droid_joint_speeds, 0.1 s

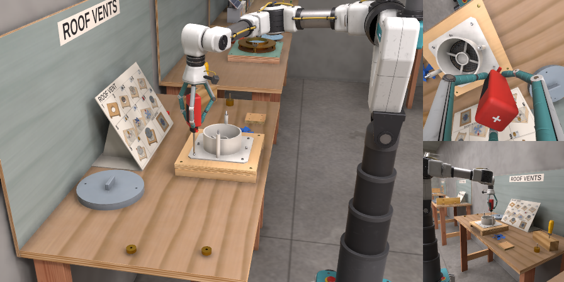R joints 83 22 -88 93 82 -90 36, 609 -22 181, 3 -1 -100, 82 57 2, 38, tips 0 -21 197, 24 15 198, -24 14 198. Torso joints 470. Base. Camera 225 1468 850, 19 -88 -43, -98 -21 0

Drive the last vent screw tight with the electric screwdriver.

[0.00, 0.00, 0.00, 0.00, 0.00, 0.00, 0.00, 0.70, 0.000, 0.000, 0.000, 0.000, 0.000, 0.000, 0.000, 0.000, 0.000, 0.000, 0.000, 0.000, 0.00]
